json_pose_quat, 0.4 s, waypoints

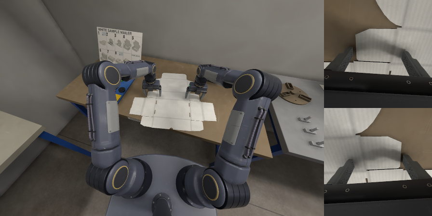R 585 -170 17, 0 4 -100, 0 -100 -4, 100. L 585 130 16, 0 -4 -100, 0 -100 4, 100. Base. Head 6 54. Camera 46 7 613, 58 6 -82, 10 -99 0
{"right": {"position": [0.585, -0.170, 0.017], "rotation": [0.019, -1.000, -0.002, 0.002], "gripper": 0.100}, "left": {"position": [0.585, 0.130, 0.016], "rotation": [0.019, 1.000, 0.000, 0.002], "gripper": 0.100}, "base": [0.000, 0.000, 0.000], "head": [0.100, 0.951]}

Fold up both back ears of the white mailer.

{"right": {"position": [0.585, -0.170, 0.014], "rotation": [0.019, -1.000, -0.003, 0.002]}, "left": {"position": [0.585, 0.129, 0.013]}, "base": [0.000, 0.000, 0.001]}
